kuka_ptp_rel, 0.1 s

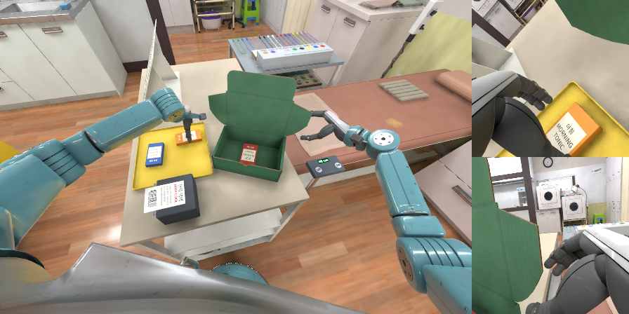R joints 41 20 -17 70 88 -49 -12, 625 -126 119, 3 82 -57, 94 17 29, 53, tips 15 13 124, 21 81 125, 4 81 126. L joints 54 43 -54 93 27 -76 63, 588 295 63, 0 0 -100, -93 -36 0, 88, tips 15 5 124, 21 -98 125, 4 -98 125. Torso joints 288. Base. Head 12 54. Camera 147 15 553, 57 12 -81, 21 -98 0

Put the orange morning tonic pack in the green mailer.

R: GRIP(52.3)
L: PTP_REL {A1 0.03, A2 -0.13, A3 -0.05, A4 -0.16, A5 -0.20, A6 -0.20, A7 0.31}
L: GRIP(87.8)
